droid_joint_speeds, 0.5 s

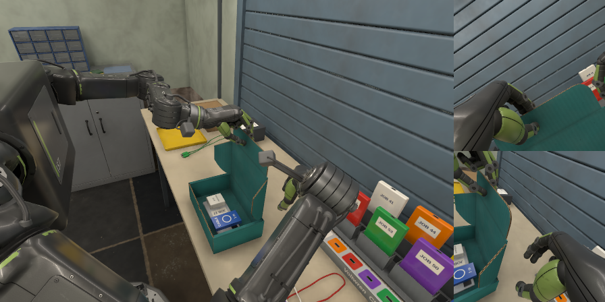R joints 45 38 -23 90 78 -77 -8, 545 -194 191, -8 34 -94, 78 60 15, 40, tips 15 20 124, 24 74 125, 6 74 125, -10 40 66, -22 40 60. L joints 77 23 -85 119 5 -88 90, 529 -18 263, 59 -16 -79, -79 3 -61, 7, tips 15 -34 125, 24 -56 126, 6 -56 126, -10 -40 66, -22 -40 60. Torso joints 458. Base. Camera 235 -510 592, 36 76 -55, 91 -42 2

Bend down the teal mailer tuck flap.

[0.00, 0.00, 0.00, -0.01, 0.00, 0.00, 0.00, 0.59, 0.000, 0.000, 0.000, 0.000, 0.000, 0.000, 0.000, 0.000, 0.000, 0.000, 0.000, 0.000, 0.000, 0.000, 0.000, -0.13, 0.00, -0.38, 0.08, -0.89, -0.14, 0.23, 1.00, 0.009, -0.065, -0.033, -0.009, 0.033, -0.017, -0.002, 0.031, -0.019, 0.000, 0.000, -0.006, 0.002, 0.000, -0.006, 0.000, 0.000, 0.000, 0.000]
